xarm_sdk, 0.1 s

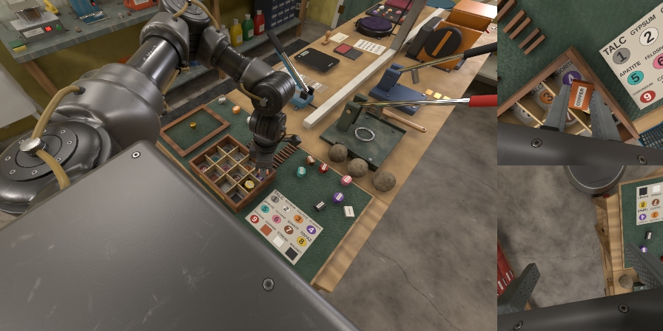R 326 -209 415, 0 0 -100, 0 100 0, 110. L 422 271 100, 0 0 -100, -81 -59 0, 25. Base. Head 42 55. Camera 103 48 681, 42 38 -82, 67 -74 0
right.set_servo_cartesian([325.8, -209.2, 415.2, 179.8, 0.1, 180.0])
right.set_gripper_position(850)
left.set_servo_cartesian([422.5, 271.4, 100.0, -179.8, -0.1, -54.0])
left.set_gripper_position(197)
base.move(0.0, 0.0, 0.0)
head.move(42.0, 55.3)

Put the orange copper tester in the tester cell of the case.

right.set_servo_cartesian([326.0, -209.0, 415.2, 179.8, 0.1, 180.0])
left.set_servo_cartesian([383.0, 325.9, 99.8, -179.8, -0.1, -71.0])
left.set_gripper_position(168)
